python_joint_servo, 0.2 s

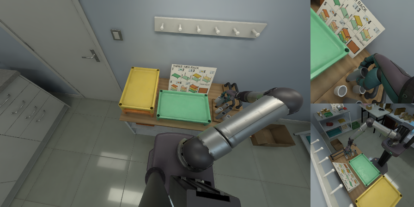R joints 53 69 12 67 -139 -35 81, 562 -367 177, 0 0 -100, 96 28 0, 25, tips 15 25 124, 24 65 125, 6 65 125, -10 40 63, -21 39 57. Torso joints 871. Base. Camera 8 160 959, 48 7 -88, 14 -99 0
arm.servo_j([0.923, 1.205, 0.208, 1.173, -2.421, -0.612, 1.420])
arm.gripper.move(0.025)
arm.move_thumb(0.015, 0.025, 0.124)
arm.move_index(0.024, 0.065, 0.125)
arm.move_middle(0.006, 0.065, 0.125)
arm.move_ring(-0.010, 0.040, 0.063)
arm.move_little(-0.021, 0.039, 0.057)
torso.move(0.871)
base.move(0.000, 0.000, 0.000)

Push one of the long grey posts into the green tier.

arm.servo_j([0.935, 1.030, 0.252, 1.389, -2.421, -0.573, 1.406])
arm.gripper.move(0.010)
arm.move_thumb(0.017, 0.042, 0.120)
arm.move_index(0.022, 0.055, 0.122)
arm.move_middle(0.006, 0.056, 0.122)
arm.move_ring(-0.010, 0.040, 0.060)
arm.move_little(-0.020, 0.040, 0.055)
